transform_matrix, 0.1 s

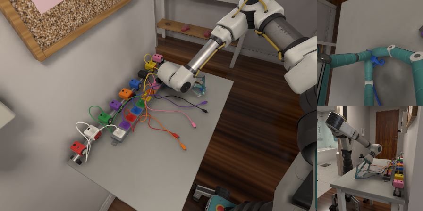R 398 -458 12, -37 -63 -68, 35 59 -73, 4, tips 0 -4 198, 11 3 199, -10 3 199. Base. Camera 277 201 681, 32 -53 -79, -88 -47 -4
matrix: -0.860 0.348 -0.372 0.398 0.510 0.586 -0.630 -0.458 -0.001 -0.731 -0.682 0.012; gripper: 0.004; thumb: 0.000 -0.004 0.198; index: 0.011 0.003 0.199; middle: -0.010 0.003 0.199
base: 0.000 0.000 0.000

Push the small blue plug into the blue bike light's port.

matrix: -0.860 0.348 -0.372 0.399 0.510 0.587 -0.628 -0.460 0.000 -0.731 -0.683 0.018; gripper: 0.000; thumb: 0.000 0.007 0.194; index: -0.005 -0.003 0.193; middle: 0.005 -0.003 0.193
